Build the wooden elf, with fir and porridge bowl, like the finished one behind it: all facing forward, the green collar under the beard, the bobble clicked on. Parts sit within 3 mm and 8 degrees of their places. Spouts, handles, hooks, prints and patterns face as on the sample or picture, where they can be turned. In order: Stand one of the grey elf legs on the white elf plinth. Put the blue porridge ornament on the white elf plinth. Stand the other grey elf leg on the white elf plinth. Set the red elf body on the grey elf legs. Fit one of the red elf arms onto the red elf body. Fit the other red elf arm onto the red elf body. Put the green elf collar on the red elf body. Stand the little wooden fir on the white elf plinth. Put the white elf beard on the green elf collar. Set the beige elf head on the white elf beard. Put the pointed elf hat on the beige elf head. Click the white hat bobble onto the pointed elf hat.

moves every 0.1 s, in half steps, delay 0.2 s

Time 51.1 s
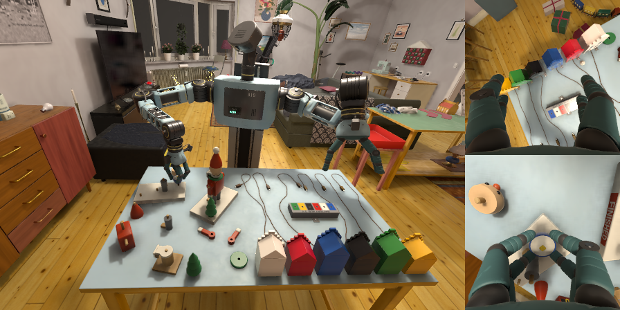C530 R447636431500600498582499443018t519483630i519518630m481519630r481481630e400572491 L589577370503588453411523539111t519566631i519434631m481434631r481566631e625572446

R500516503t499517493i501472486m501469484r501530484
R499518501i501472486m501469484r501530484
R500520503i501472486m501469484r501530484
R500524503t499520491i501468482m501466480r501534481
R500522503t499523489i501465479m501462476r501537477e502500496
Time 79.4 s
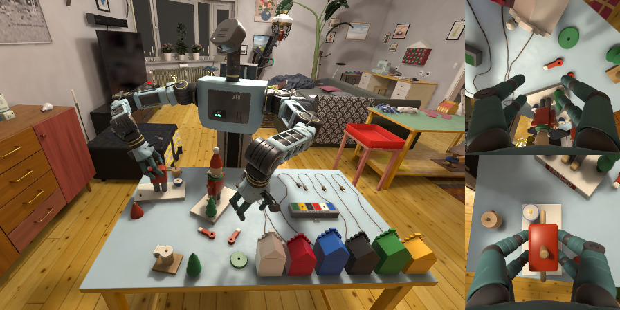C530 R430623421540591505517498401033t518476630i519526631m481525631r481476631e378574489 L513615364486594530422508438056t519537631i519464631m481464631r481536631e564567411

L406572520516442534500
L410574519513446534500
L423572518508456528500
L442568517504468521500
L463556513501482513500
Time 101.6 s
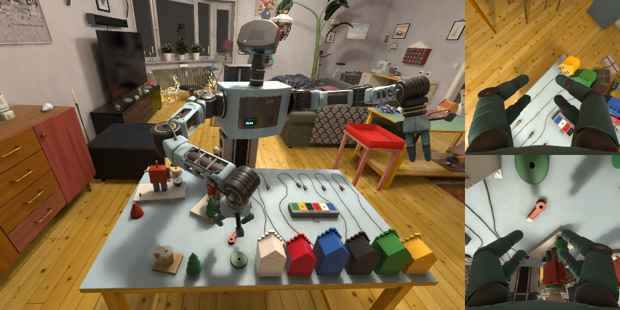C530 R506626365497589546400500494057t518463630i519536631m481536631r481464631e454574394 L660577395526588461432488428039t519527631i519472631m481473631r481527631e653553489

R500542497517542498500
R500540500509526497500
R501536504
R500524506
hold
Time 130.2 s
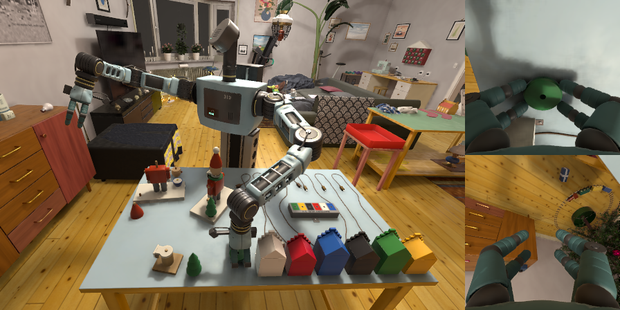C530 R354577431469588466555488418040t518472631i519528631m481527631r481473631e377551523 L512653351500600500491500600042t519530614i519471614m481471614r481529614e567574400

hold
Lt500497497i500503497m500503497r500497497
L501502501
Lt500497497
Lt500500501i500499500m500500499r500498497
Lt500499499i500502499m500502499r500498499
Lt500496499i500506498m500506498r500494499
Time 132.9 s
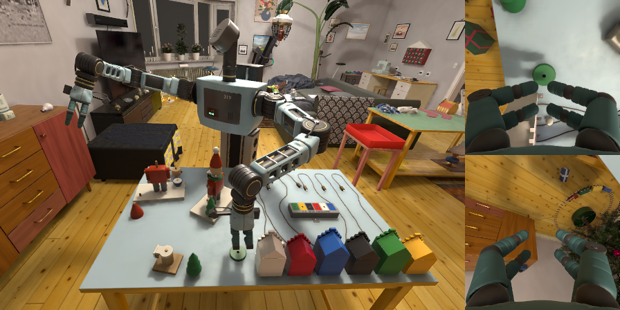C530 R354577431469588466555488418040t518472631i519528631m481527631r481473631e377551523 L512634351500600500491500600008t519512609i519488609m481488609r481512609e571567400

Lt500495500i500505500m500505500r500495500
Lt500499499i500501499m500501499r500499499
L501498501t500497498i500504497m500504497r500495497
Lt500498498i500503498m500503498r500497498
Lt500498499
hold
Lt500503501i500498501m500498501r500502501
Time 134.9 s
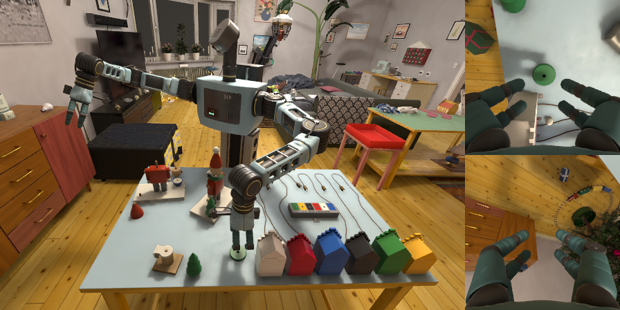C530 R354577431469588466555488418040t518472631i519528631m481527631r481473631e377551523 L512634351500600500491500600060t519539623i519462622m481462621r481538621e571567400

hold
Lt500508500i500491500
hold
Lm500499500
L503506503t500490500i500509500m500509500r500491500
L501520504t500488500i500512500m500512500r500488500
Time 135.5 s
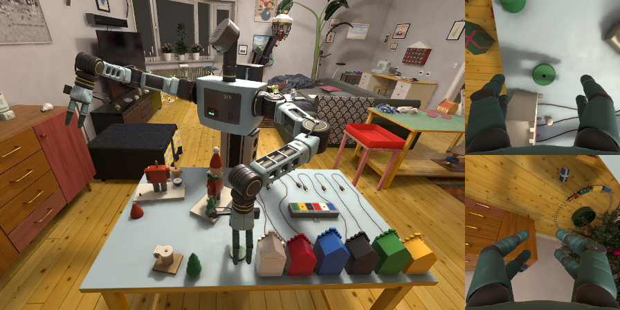C530 R354577431469588466555488418040t518472631i519528631m481527631r481473631e377551523 L512634351500600500491500600111t519566631i519435631m481434631r481566631e571567400

L501534507t500489500i500511500m500511500
L501538507t500490499i500510499m500510499r500490499
L503532506t500498500i500503500m500502500r500498500
L501520504t500487501i500519501m500519501r500481501
Lt500499500i500501500m500502500r500498500
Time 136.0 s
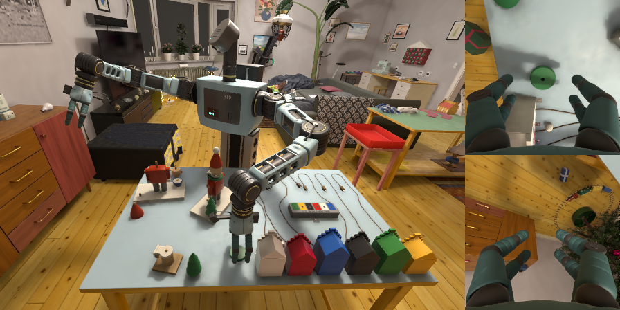C530 R354577431469588466555488418040t518472631i519528631m481527631r481473631e377551523 L512640352500600501491499600084t519550631i519449631m481449631r481551631e570569400

Lt500487500i500519500m500519500r500481500
Lt500502499i500496499m500496499r500503499
Lr500504499
hold
L501500501t500497500i500503499m500502499r500498499
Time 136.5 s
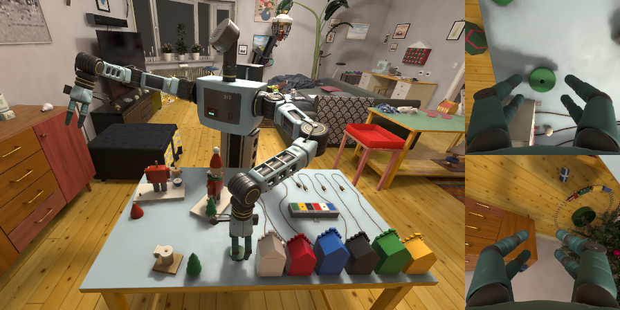C530 R354577431469588466555488418040t518472631i519528631m481527631r481473631e377551523 L512641352500600500491500600071t519544631i519457632m481457632r481543632e570570400

L503514500t500488500i500511499m500510499r500489499
L503534500t500488500i500511500m500511500r500489500
L504546502t500488500i500512500m500512500r500488500
L503546503t500488500i500512500m500512500r500488500
L501532501t500490500i500511500m500512500r500488500
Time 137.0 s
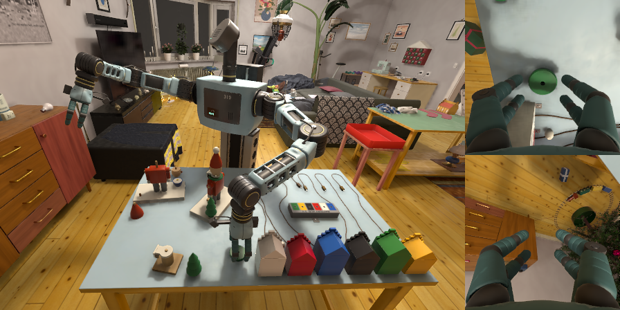C530 R354577431469588466555488418040t518472631i519528631m481527631r481473631e377551523 L513645352500600500491500600051t519533631i519466631m481465631r481535631e569571400

Lt500495500i500505500m500505500r500495500
L500506503t500499500i500499500m500505500r500496500
Lt500492498i500512497m500512497r500489497
Lt500483494i500526491m500526491r500476491
Lt500477491i500536485m500535485r500467486
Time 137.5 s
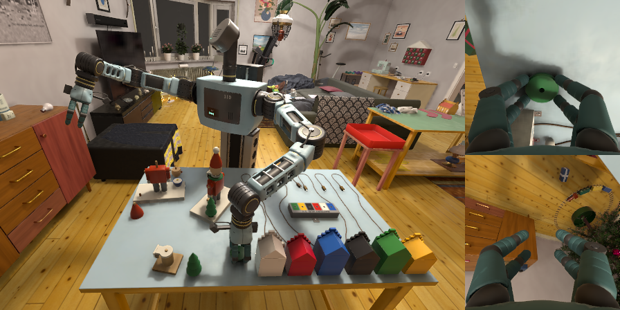C530 R354577431469588465555487418040t518472631i519528631m481527631r481473631e377551523 L513649352500600500491500600037t519525631i519472631m481472631r481525631e569573400

Lt500479492i500533486m500533486r500469487
Lm500532487r500471488
Lt500481493i500531487m500531487
Li500531488m500530488r500472489
Lt499482494i500530488
L501504501
L501496501
L501486501
L501466501
L503444503t500484495i500527490m500527490r500475490
L503426503t500491497i500517494m500517494r500483493
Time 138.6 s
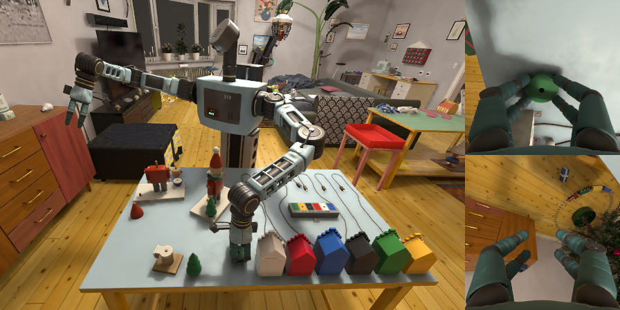C530 R354577431469588466555488418040t518472631i519528631m481527631r481473631e377551523 L512647352500600500491500600024t519520629i519479630m481479630r481520630e569572400

L501408501t500514506i500481508m500483507r500517507
L501406501t500514505r500517506
L500432503
L501464501
hold
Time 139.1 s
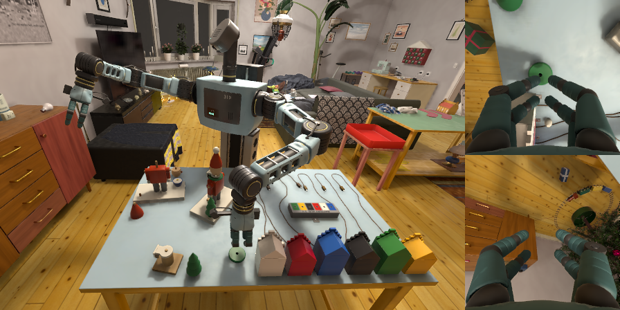C530 R354577431469588466555488418040t518472631i519528631m481527631r481473631e377551523 L513631352500600500491500600022t518521631i519482630m481482630r481518630e572566401

hold
hold
hold
hold
hold
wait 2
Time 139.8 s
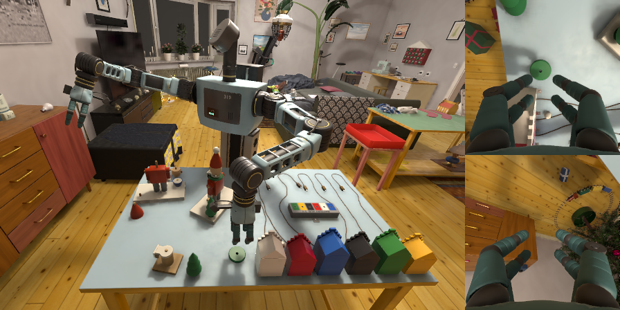C530 R354577431469588466555488418040t518472631i519528631m481527631r481473631e377551523 L513629352500600500491500600029t518523631i519477631m481477631r481522631e572566401

Lt500511500i500489500m500489500r500511500
Lt500523500i500477500m500477500r500523500
Lt500522500i500478500m500477500r500523500
hold
Li500493499
hold
Lr500501500
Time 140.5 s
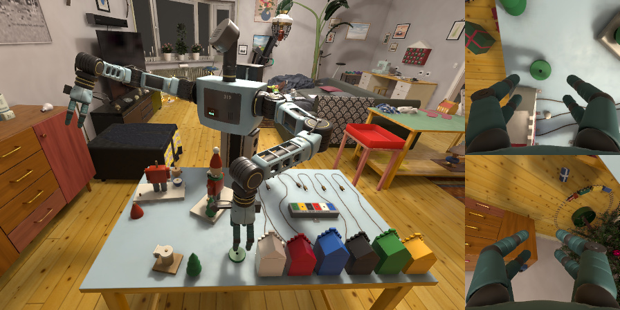C530 R354577431469588466555488418040t518472631i519528631m481527631r481473631e377551523 L513629352500600500491500600075t518546631i519455632m481455631r481545631e572566401

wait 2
L500514500
L499530499
L497548497
L497556494
L499552496
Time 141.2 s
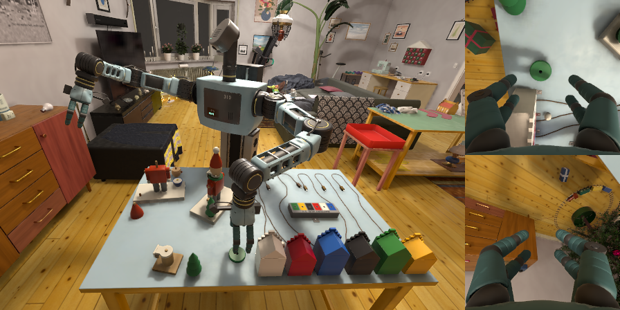C530 R354577431469588466555488418040t518472631i519528631m481527631r481473631e377551523 L512633352500600500491500600077t518547631i519453631m481453631r481547631e571567400

L499540499
L500522500
hold
L501502501
hold
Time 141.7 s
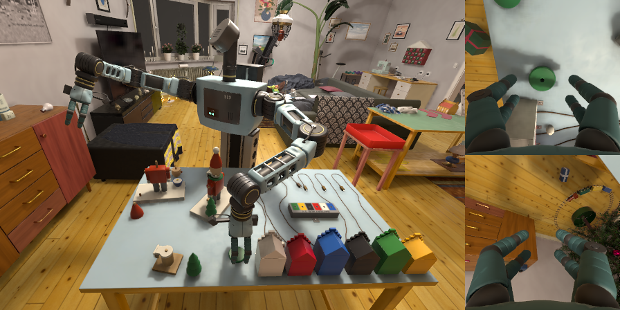C530 R354577431469588466555488418040t518472631i519528631m481527631r481473631e377551523 L512641351500600500491500600077t518547631i519453631m481453631r481547631e569570400

hold
L501520501t500487500i500512500m500511500r500488500
L501538501
L501550501t500488500i500512500m500511500r500488500
L501544501t500488500i500512500m500511500r500488500
L501528501t500488500i500512500m500512500r500488500
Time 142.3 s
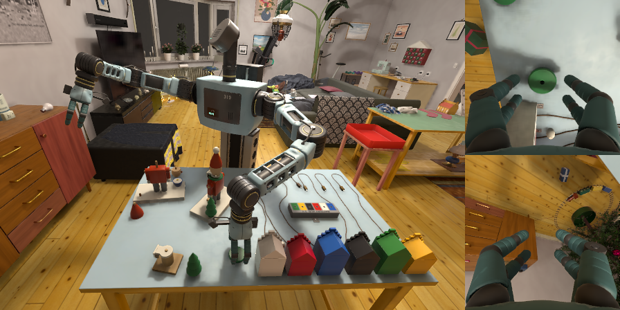C530 R354577431469588466555488418040t518472631i519528631m481527631r481473631e377551523 L512645351500600500491500600057t518536631i519462631m481461631r481538631e568572400

Lt500495500i500510500m500512500r500490500
L501506504t500496500i500505500m500506500r500495500
Lt501500500i500499500m500506500r500496500
L501506501t500488496i500516495m500517495r500484495
Lt500478492i500532487m500533487r500469487
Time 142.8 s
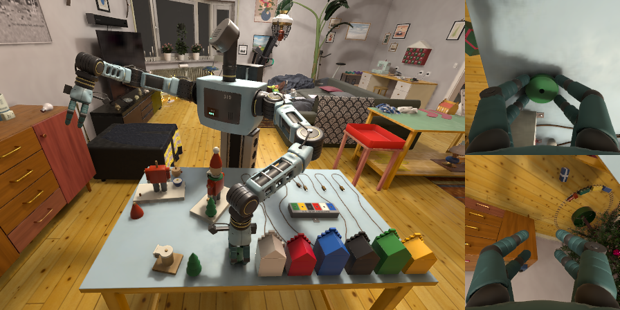C530 R354577431469588465555487418040t518472631i519528631m481527631r481473631e377551523 L512649351500600500491500600037t519526631i519473631m481470632r481526631e567573400

Lt500474489i500539481m500539482r500463482
Lt500477491i500536483m500536484r500466484
Lt499479493i500533486m500534486r500468486
Lt499485495i500531487m500532487r500470487
Lt499487496i500528489m500529489r500473489
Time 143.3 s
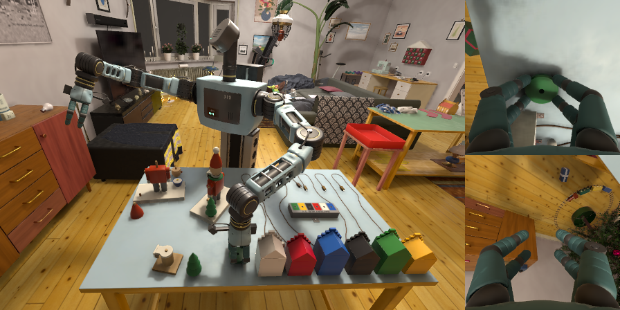C530 R354577431469588466555487418040t518472631i519528631m481527631r481473631e377551523 L512649351500600500491500600026t520519629i519476630m481473631r481524630e567574400

Lt499488496i500525490m500527490r500475490
Lt499490497i500524491m500525492r500476491
Li500523492m500524492r500477492
Lt499491497i500522492m500523492r500478492
Lm500523493
L503496503t499491498i500521493m500522493r500479493
L503484503
L503464503
L503442503t499491497i500518494m500520494r500482494
L501420501t499497499i500510497m500512497r500489497
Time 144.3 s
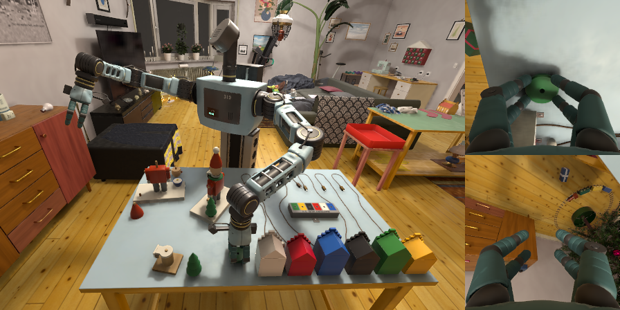C530 R354577431469589466555488418040t518472631i519528631m481527631r481473631e377551523 L512647351500600501491499600023t520519629i519479630m481476630r481521630e568573400

L500406503t500511504i500485505m500487505r500515505
L500410503i500483506
L501440501t500509503
L501470501
hold
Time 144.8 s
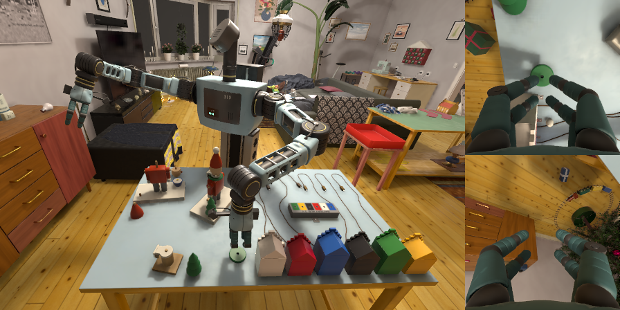C530 R354577431469588466555488418040t518472631i519528631m481527631r481473631e377551523 L512631351500600500491500600023t519521631i519481630m481481630r481519630e571567400

hold
L501490501
L501482501
L501478501
L501480501
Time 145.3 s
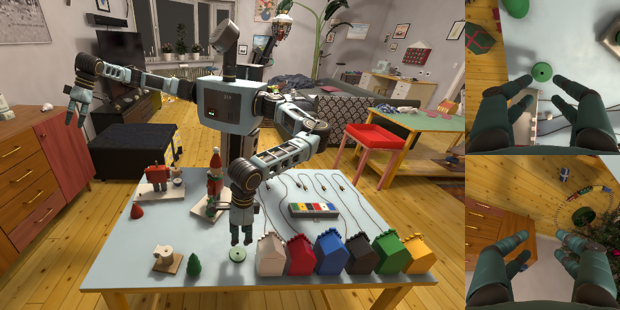C530 R354577431469588466555488418040t518472631i519528631m481527631r481473631e377551523 L512628351500600500491500600029t519523631i519477631m481477631r481523631e571566400

L501486501
hold
hold
hold
B500500499
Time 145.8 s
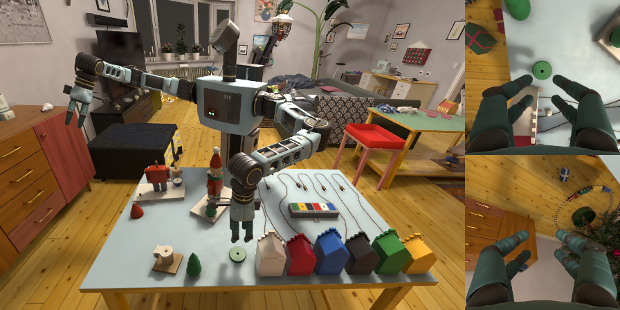C530 R354577431469588466555488418040t518472631i519528631m481527631r481473631e377551523 L512625351500600500491500600029t519523631i519477631m481477631r481523631e571565400

B500500490
B500500473
B500500455
B500501443
B499501440
B499500444
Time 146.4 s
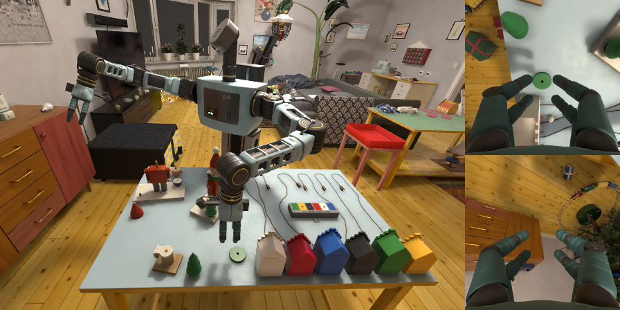C530 R348577445465588469547488413040t518472631i519528631m481527631r481473631e379551538 L497625351500600500500500600029t519523631i519477631m481477631r481523631e558565393

B500500456
B500500473
hold
hold
hold
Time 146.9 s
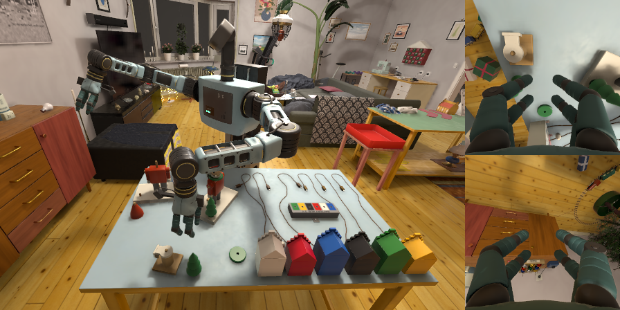C530 R340577471461588474533487406040t518472631i519528631m481527631r481473631e385551555 L472625354500600500516500599029t519523631i519477631m481477631r481523631e542565387

hold
hold
L516492502499500499500t500505500i500495500m500495500r500505500
L534486498500500497500t500517500i500483500m500483500r500517500
L562478496499500493500t500528500i500472500m500472500r500528500
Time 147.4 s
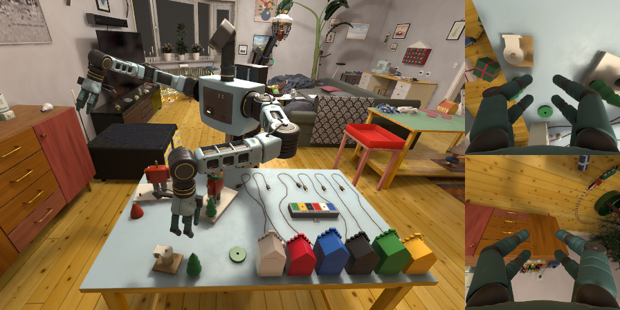C530 R340577471461588474533488406040t518472631i519528631m481527631r481473631e385551555 L473625354500600500516500599031t519524631i519476631m481476631r481524631e543565388

L585474493499500490500t500524500i500475500m500475500r500525500
L605478491497502486500
L618486490497502486500
L620506490498502483500
L618528490498500483500m500499500r500501500
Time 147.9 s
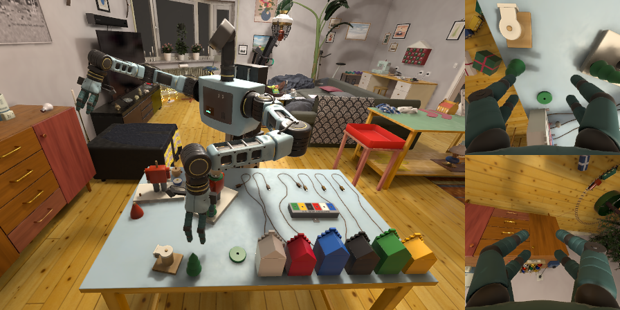C530 R340577471461588474533488406040t518472631i519528631m481527631r481473631e385551555 L488621353506600499517500599087t519552631i519449631m481449631r481551631e555563390

L606552493498500483500
L592568492498500483500
L568574496497502486500
L547572497
L527558499499500496500
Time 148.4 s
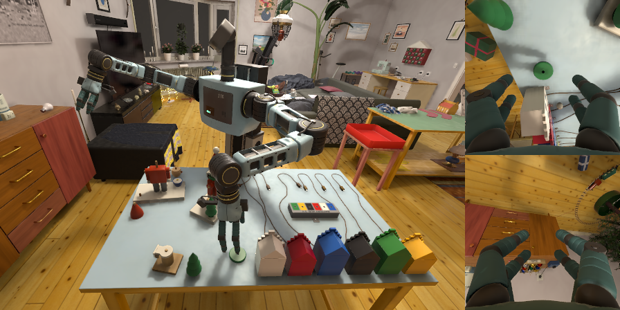C530 R340577471461588474533488406040t518472631i519528631m481527631r481473631e385551555 L511629351518598497517500599089t519553631i519447631m481447631r481553631e566565394

L514544500
hold
L501510501
hold
hold
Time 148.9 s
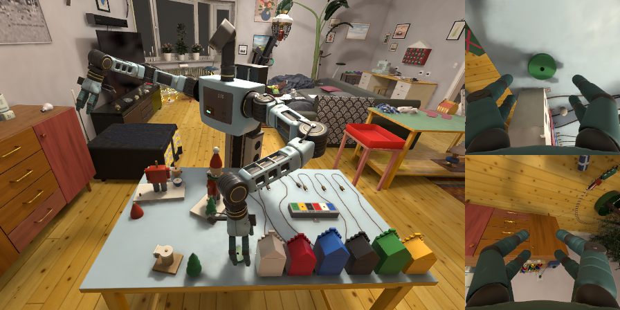C530 R340577471461588474533488406040t518472631i519528631m481527631r481473631e385551555 L516640350521598496517500598089t519553631i519447631m481447631r481553631e567567394

hold
L503518500t500489500i500512500m500512500r500488500
L503538500
L506548500t500489500i500511500m500511500r500488500
L506544500t500496500i500506500m500506500
L504528502t500485498i500523497m500523497r500477497
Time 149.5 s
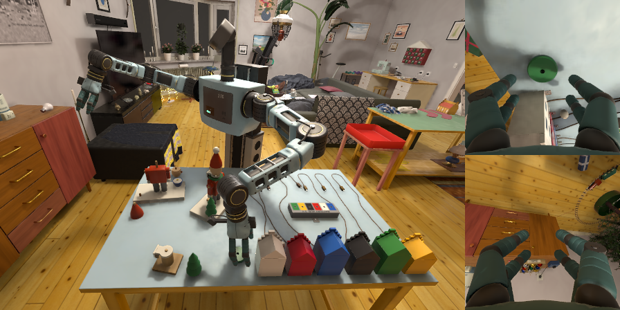C530 R340577471461588474533488406040t518472631i519528631m481527631r481473631e385551555 L516645350521598496517500599068t519542631i519458631m481458631r481542631e566569394

L501514501t500495499i500508499m500508499r500492499
Lt500501500i500498500m500497500r500503500
Li500491501r500510501
Lt500506501i500491501
Li500492500
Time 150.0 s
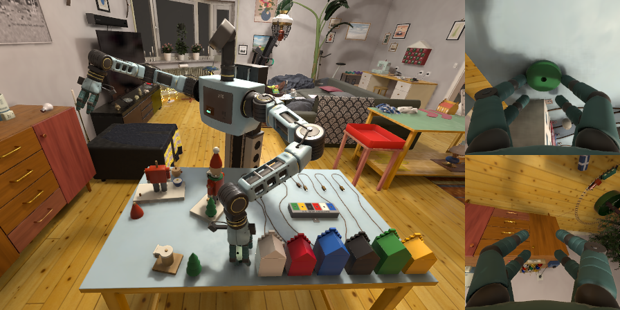C530 R340577471461588474533487406040t518472631i519528631m481527631r481473631e385551554 L516648350520598496517500598052t518535630i519467631m481466631r481533631e565570394

Lt500505500i500493500
Lt500496500i500504500m500505500r500495500
Lt500495500i500505500
hold
Lt500495500i500505500m500505500r500495500
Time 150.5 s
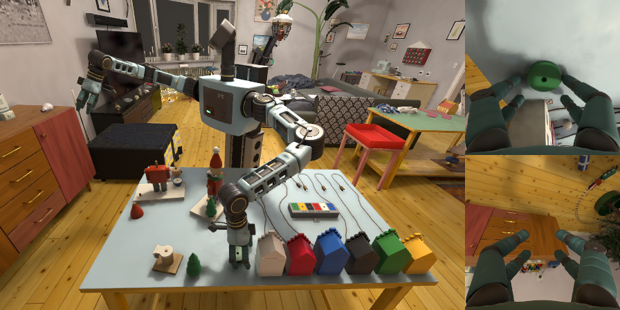C530 R340577471461588474533488406040t518472631i519528631m481527631r481473631e385551554 L516648350520598497517500598060t518537631i519460631m481463631r481536631e565570394

L503504500t500495500i500505500
Lt501500500i500505500
Lt500501500i500505500
Li500505500
Li500505500
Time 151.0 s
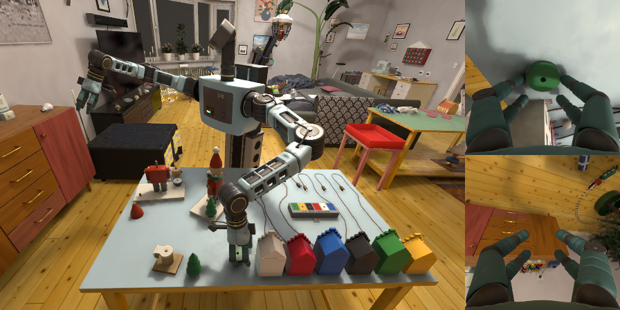C530 R340577471461588474533488406040t518472631i519528631m481527631r481473631e385551554 L516648350520598496517500598055t518535631i519464631m481469631r481531631e565570394

Li500501500
Lt500488498i500518497m500518495r500482495
Lt500476494i500534489m500534487r500466487
Lt500472492i500540484m500538482r500462482
Lt500481496i500530491m500518493r500482493
L503502500t501488499i500520496m500497503r500503503
L503502500t501496500i500509499m500488505r500512505
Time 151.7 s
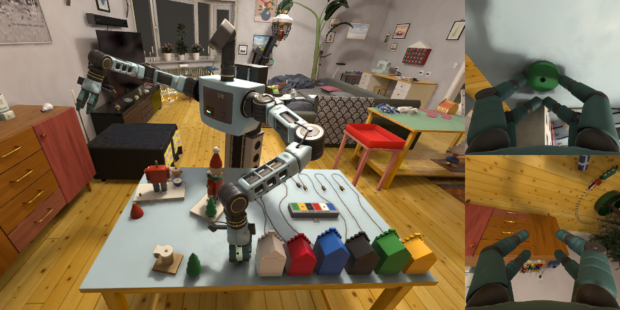C530 R340577471461588474533487406040t518472631i519528631m481527631r481473631e385551554 L516648350520598496517500598044t518530630i519470630m481494623r481505623e565570394

Lt500501501i500500501m500481506r500519506
Lt500501501m500483505r500517505
Li500500501m500488503r500512503
L503498500t500501500
L503496500
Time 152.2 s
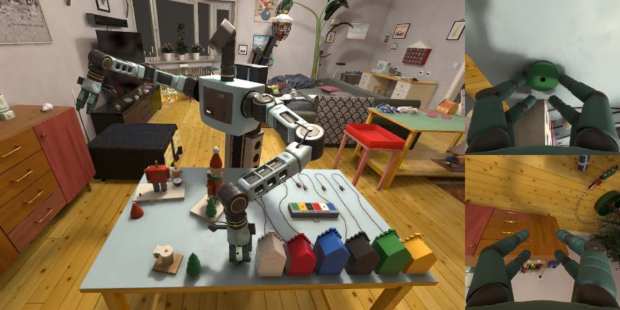C530 R340577471461588474533488406040t518472631i519528631m481527631r481473631e385551554 L516648350520598496517500598048t518532631i519468631m481477630r481523630e565570394

L503490500i500500499
L501486501t500496500i500504499m500503500r500497500
L501480504t500494500i500507499m500503499r500497499
L500478503t500498500i500501500m500496500r500504500
L501478501
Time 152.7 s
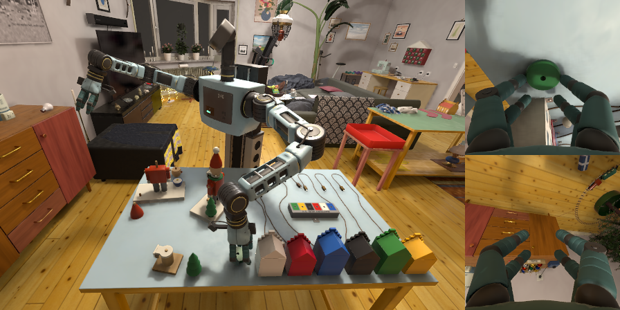C530 R340577471461588474533488406040t518472631i519528631m481527631r481473631e385551555 L517646350520598496517500598045t518531631i519469631m481474631r481525631e566569394

L501482501
hold
hold
Lr500501500
Lt500504500i500496500m500496500r500504500
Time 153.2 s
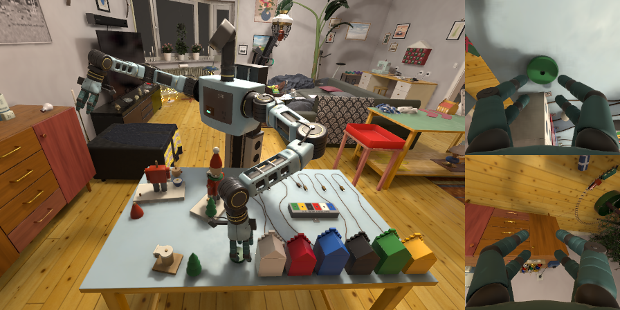C530 R340577471461588474533488406040t518472631i519528631m481527631r481473631e385551555 L517643350520598496517500598044t518530631i519470631m481470631r481529631e566568394

Lt500508500i500492500m500492500r500508500
Lt500507500
Lt500504500
hold
hold
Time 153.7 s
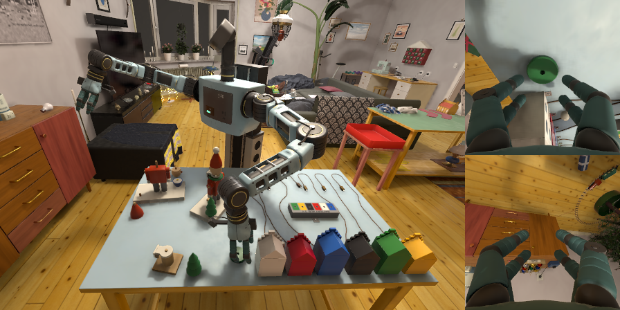C530 R340577471461588474533488406040t518472631i519528631m481527631r481473631e385551555 L517643350520598496517500598059t518538631i519463631m481463631r481537631e566568394

hold
L501508501
L501520501
L501528501
L501526501
L501518501
hold
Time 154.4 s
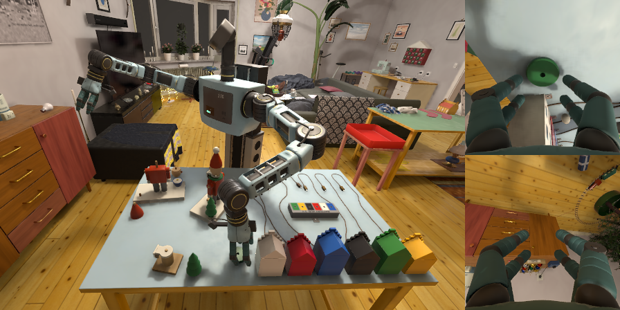C530 R340577471461588474533488406040t518472631i519528631m481527631r481473631e385551555 L517646350521598496517500598059t518538631i519462631m481463631r481537631e565569394

hold
hold
Lt500495500i500505500m500505500r500495500
hold
Lt500495500i500505500m500505500r500495500
Lt500495500i500505500m500505500r500495500
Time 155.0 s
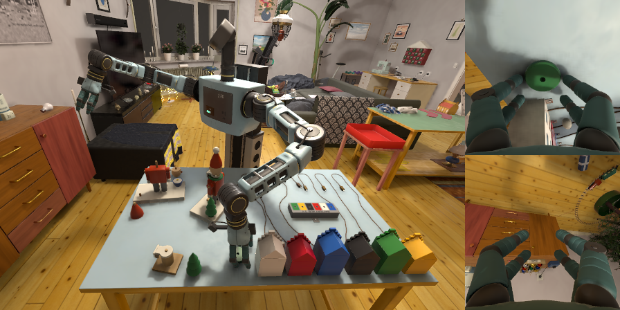C530 R340577471461588474533488406040t518472631i519528631m481527631r481473631e385551555 L517648350520598496517500598055t518536631i519464631m481464631r481535631e565570394

Lt500498500i500503500m500502500r500498500
Lt500495499i500507499m500507499r500493499
hold
Lt500495499i500508499m500506499r500494499
Lt500495499i500508499m500504499r500496499
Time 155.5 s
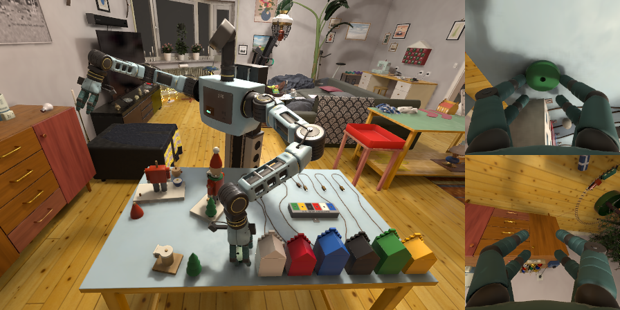C530 R340577471461588474533488406040t518472631i519528631m481527631r481473631e385551555 L517648350520598496517500598047t518532631i519468631m481472630r481527630e565570394

Lt500495500m500503500r500497500
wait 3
L501502501t500496499i500507499m500499500r500501500
Li500506499m500498500r500502500
Lt500497500i500505500m500497501r500503501
Lt500498500
Lm500498500r500502500
Li500504500m500498500r500502500
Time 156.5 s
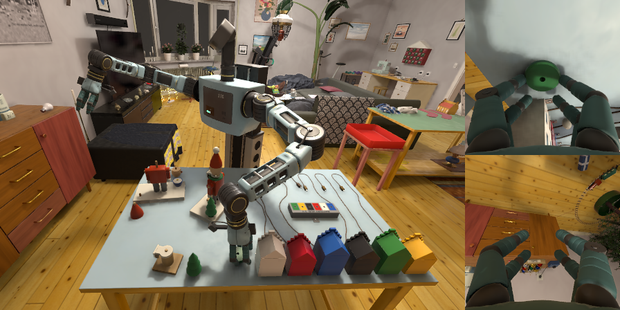C530 R340577471461588474533488406040t518472631i519528631m481527631r481473631e385551555 L517648350520598496517500598047t518531631i519468631m481474631r481526631e565570394

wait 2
Li500505499
L503500500
L503498500
hold
L501496501
L501494501
L500490503
L501488501
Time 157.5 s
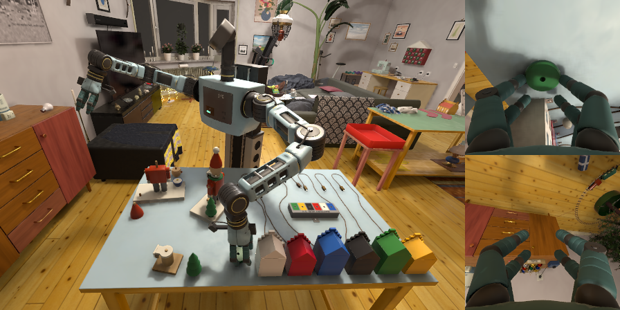C530 R340577471461588474533488406040t518472631i519528631m481527631r481473631e385551555 L517648350520598496517500598047t518532631i519468631m481473631r481527631e565570394

L501486501
L500486500
L499484501
L500482503
L501486501
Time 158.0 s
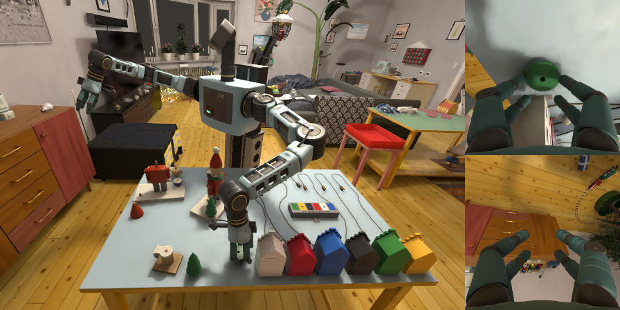C530 R340577471461588474533488406040t518472631i519528631m481527631r481473631e385551555 L517645350520598496517500598047t518532631i519468631m481473631r481527631e566569394

L501492501
hold
L501498501
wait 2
L493484507500502500500
L479470512500504500500
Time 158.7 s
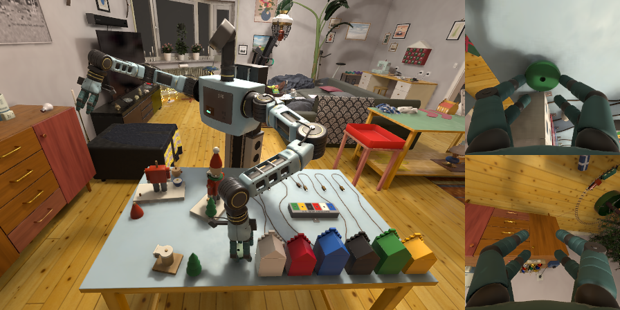C530 R340577471461588474533488406040t518472631i519528631m481527631r481473631e385551555 L517643350520598496517500598047t518532631i519468631m481473631r481527631e566568394

L450456526500512500500
L421448539500518500500
L398446553500526500500
L387446558501530501500
L383448560501536501500
